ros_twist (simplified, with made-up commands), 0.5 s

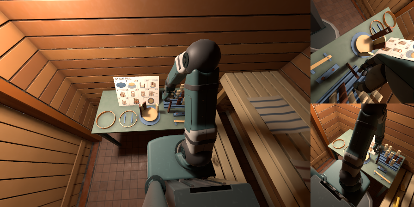R 492 3 1026, 19 -59 -79, 3 80 -59, 30, tips 15 25 125, 24 69 126, 6 69 125. Base. Head -4 58. Camera 9 168 1744, 53 -4 -85, -7 -100 0

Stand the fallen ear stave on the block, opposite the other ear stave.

twist: {linear: {x: 0.001, y: 0.000, z: -0.039}, angular: {x: 0.00, y: 0.27, z: -0.18}}
gripper: {position: 0.030}
thumb: {thumb_x: 0.000, thumb_y: 0.000, thumb_z: 0.000}
index: {index_x: 0.000, index_y: 0.000, index_z: 0.000}
middle: {middle_x: 0.000, middle_y: 0.000, middle_z: 0.000}
cmd_vel: {linear: {x: 0.000, y: 0.000}, angular: {z: 0.000}}
head: {pan: 0.00, tilt: 0.00}
